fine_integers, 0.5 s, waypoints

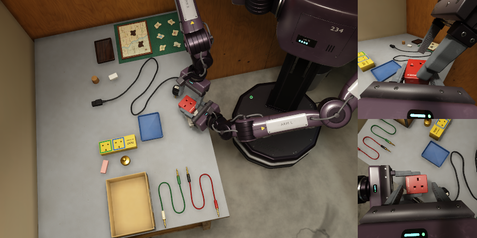R 384 -364 967, 36 -11 -92, -28 -96 0, 76. L 394 -365 930, -28 -92 -28, -96 29 1, 54. Camera 893 -76 2147, -32 -23 -92, -42 91 -8
38384,-36404,96749,29951,-4328,5916,7578,39410,-36519,92993,11673,-15609,8693,5449

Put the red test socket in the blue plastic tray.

39679,-36436,93216,29957,-4325,5928,7578,39473,-36518,92975,11672,-15601,8690,4473
